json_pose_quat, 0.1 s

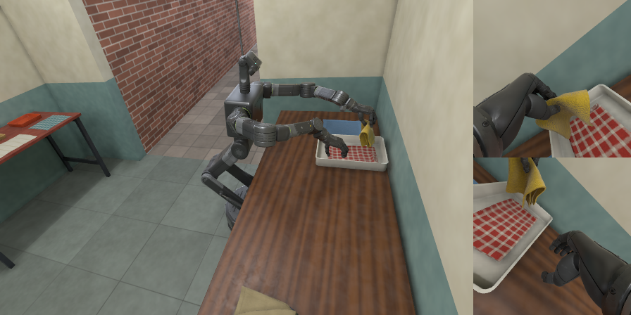R 553 -197 141, 8 5 -100, 99 14 9, 53, tips 15 13 124, 21 81 126, 4 81 125, -13 81 121, -28 83 109. L 722 12 206, 37 -8 -93, -92 10 -38, 7, tips 15 -33 126, 22 -54 127, 4 -55 126, -12 -51 121, -27 -49 110. Base. Camera 502 -1388 986, -33 75 -58, 94 31 -13
{"right": {"position": [0.553, -0.197, 0.141], "rotation": [0.014, 0.655, 0.754, 0.047], "gripper": 0.053, "thumb": [0.015, 0.013, 0.124], "index": [0.021, 0.081, 0.126], "middle": [0.004, 0.081, 0.125], "ring": [-0.013, 0.081, 0.121], "little": [-0.028, 0.083, 0.109]}, "left": {"position": [0.722, 0.012, 0.206], "rotation": [0.115, -0.654, 0.731, -0.154], "gripper": 0.007, "thumb": [0.015, -0.033, 0.126], "index": [0.022, -0.054, 0.127], "middle": [0.004, -0.055, 0.126], "ring": [-0.012, -0.051, 0.121], "little": [-0.027, -0.049, 0.110]}, "base": [0.000, 0.000, 0.000]}

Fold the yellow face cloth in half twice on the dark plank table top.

{"right": {"position": [0.552, -0.197, 0.141], "middle": [0.004, 0.080, 0.125], "ring": [-0.013, 0.080, 0.121], "little": [-0.027, 0.083, 0.109]}, "left": {"position": [0.721, 0.012, 0.204], "rotation": [0.108, -0.656, 0.733, -0.148], "gripper": 0.000, "thumb": [0.016, -0.048, 0.122], "index": [0.021, -0.044, 0.124], "middle": [0.005, -0.050, 0.124], "ring": [-0.012, -0.050, 0.121], "little": [-0.027, -0.049, 0.109]}}
